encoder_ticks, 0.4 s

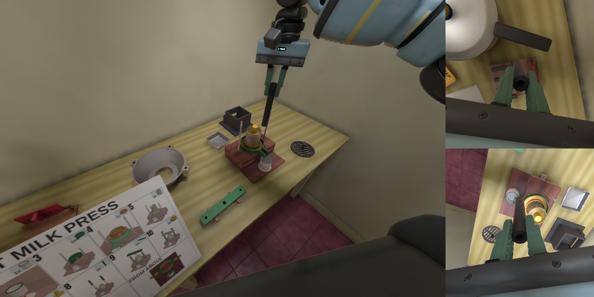R joints 140 35 -95 75 108 -104 74, 565 -242 386, -1 0 -100, 54 84 -1, 18. L joints 126 82 -87 89 -103 104 87, 438 619 283, 3 24 -97, 99 -12 0, 18. Torso joints 420. Base. Head -12 45. Camera 186 -17 571, 69 -15 -71, -21 -98 0
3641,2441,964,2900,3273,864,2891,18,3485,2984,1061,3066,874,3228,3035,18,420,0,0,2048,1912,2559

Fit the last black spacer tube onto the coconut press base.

3641,2440,964,2899,3273,864,2891,9,3485,2984,1061,3065,874,3228,3035,9,420,29,-65,2071,1913,2559
